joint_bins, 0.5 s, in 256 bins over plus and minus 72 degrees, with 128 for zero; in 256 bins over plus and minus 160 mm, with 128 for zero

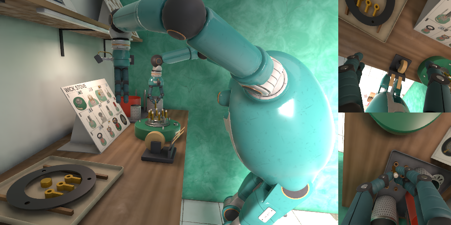R joints 119 66 -103 84 109 -75 4, 569 -260 139, 2 -1 -100, 83 56 1, 0, tips 0 -9 145, 12 10 148, -12 6 146. L joints 128 80 -94 96 -67 91 -19, 501 287 263, 1 0 -100, 50 -87 1, 126, tips 0 75 145, 12 -74 147, -12 -74 147. Torso joints 433. Base. Camera 148 945 386, 26 -94 -24, -96 -27 4

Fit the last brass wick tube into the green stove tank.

128 128 130 132 127 127 121 0 128 128 128 128 128 128 128 128 128 128 128 128 128 128 128 128 255 128 128 128 128 128 128 128 128 128 128 128 128 128
